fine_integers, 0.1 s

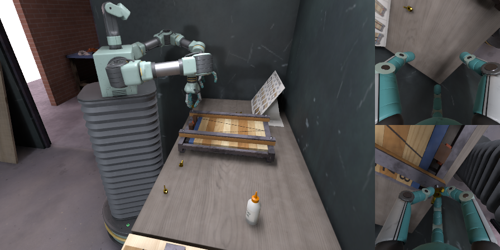R 421 2 152, 0 -1 -100, -90 43 0, 12, tips 0 -15 146, 12 7 146, -11 6 146. L 580 220 219, 25 0 -97, -77 -60 -20, 100, tips 0 58 147, 51 -29 146, -50 -29 147. Base. Camera 156 -1166 663, 17 86 -48, 98 -21 -3
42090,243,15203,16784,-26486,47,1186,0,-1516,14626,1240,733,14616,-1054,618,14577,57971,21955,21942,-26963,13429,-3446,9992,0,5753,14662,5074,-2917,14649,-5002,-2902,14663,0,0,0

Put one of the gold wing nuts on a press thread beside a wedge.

42234,465,14778,16884,-26496,81,0,0,-230,13945,-250,-352,13632,335,-170,13783,57970,21826,21997,-26944,13428,-3432,10012,0,5767,14620,5093,-2912,14616,-5056,-2907,14647,-3,-20,-1
